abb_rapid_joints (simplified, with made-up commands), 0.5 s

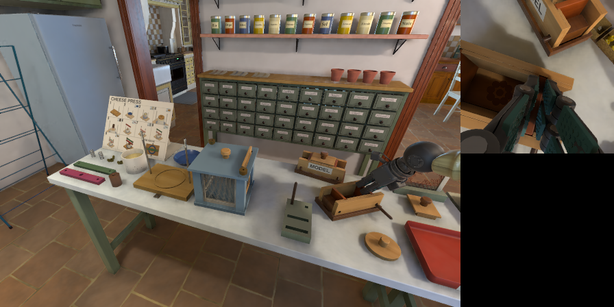R joints 130 65 43 105 97 46 11, 796 -422 81, 47 21 -86, 40 -92 0, 9. Torso joints 508. Base. Camera 140 8 581, 86 10 -51, 11 -99 0
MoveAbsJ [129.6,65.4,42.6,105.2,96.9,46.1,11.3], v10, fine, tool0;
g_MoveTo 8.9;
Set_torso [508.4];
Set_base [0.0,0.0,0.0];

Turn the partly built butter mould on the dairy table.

MoveAbsJ [126.9,67.7,46.9,105.9,109.3,48.9,-16.3], v100, fine, tool0;
g_MoveTo 0.0;
Set_base [0.2,0.0,0.0];
